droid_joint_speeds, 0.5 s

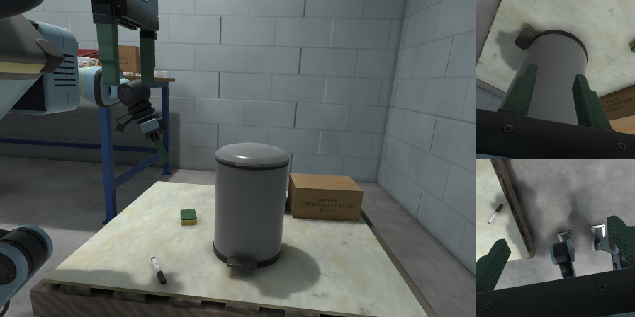R joints 147 -6 -64 88 99 -115 98, 467 88 737, 0 0 -100, 0 -100 0, 110. L joints -43 53 78 138 71 -60 41, 362 516 501, 39 7 -92, -41 91 -11, 41. Torso joints 10. Camera 676 -361 737, -10 96 -25, 99 11 4

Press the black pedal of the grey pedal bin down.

[0.00, 0.00, 0.00, 0.00, 0.00, 0.00, 0.00, 0.00, 0.27, 0.41, -0.85, -0.21, -0.95, 0.30, 1.08, 0.95, -0.006]
